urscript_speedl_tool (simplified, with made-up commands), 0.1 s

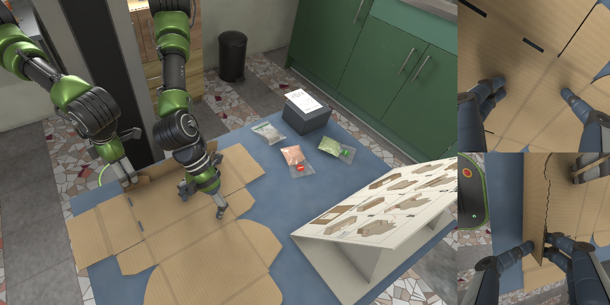R -249 588 387, 23 93 -27, 62 -36 -70, 2, tips 0 -7 137, 12 15 142, -12 8 141. L -49 622 341, -4 100 -5, 84 1 -55, 87, tips 0 53 145, 12 -52 145, -12 -52 146. Base. Camera 640, 2 77 64, 100 -3 0

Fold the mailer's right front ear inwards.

right: speedl(in_tool([0.014, -0.002, -0.005, 0.01, 0.01, -0.06]), a=5)
right: rq_move(255)
right: set_thumb([0.000, 0.000, 0.000])
right: set_index([0.000, 0.000, 0.000])
right: set_middle([0.000, 0.000, 0.000])
left: speedl(in_tool([-0.003, -0.002, -0.001, 0.00, 0.00, 0.00]), a=5)
left: rq_move(77)
left: set_thumb([0.000, 0.000, 0.000])
left: set_index([0.000, 0.000, 0.000])
left: set_middle([0.000, 0.000, 0.000])
set_base([0.000, 0.000, 0.00])
